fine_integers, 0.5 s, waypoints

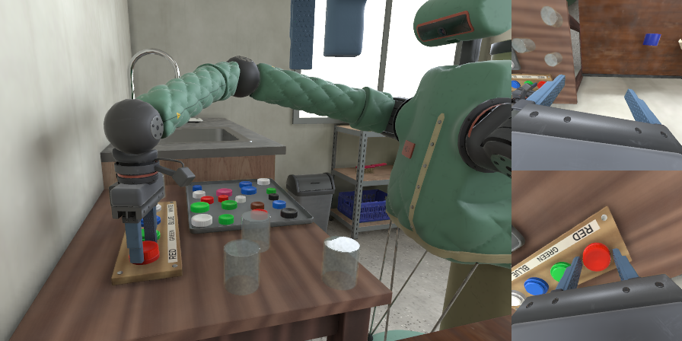R 781 254 37, 0 0 -100, 9 100 0, 57. L 559 522 334, 0 0 -100, 0 100 0, 110. Camera 622 776 301, -7 -97 -24, -100 6 1
78121,25446,3656,-1460,-31368,33,5680,55861,52201,33390,-5,-31396,19,11000

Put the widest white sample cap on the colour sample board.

76268,21522,6895,-1249,-31359,-37,5681,55834,52211,33396,-6,-31406,7,11000
